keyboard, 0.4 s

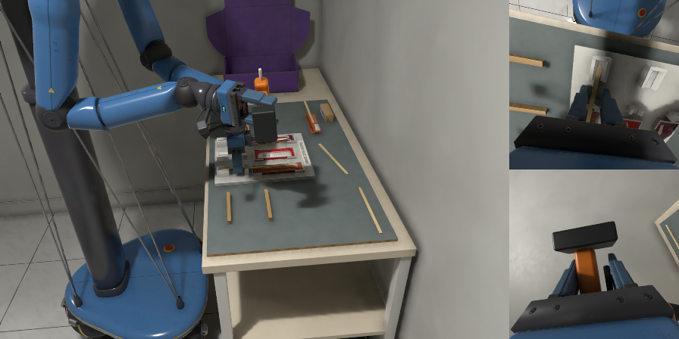R 17 434 878, 88 5 -47, 5 98 20, 51. L -83 725 1110, 0 100 0, -7 0 100, 26. Base. Camera 772, -2 55 83, 100 4 0

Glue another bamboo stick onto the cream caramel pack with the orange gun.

R> x1 L> r20 w1
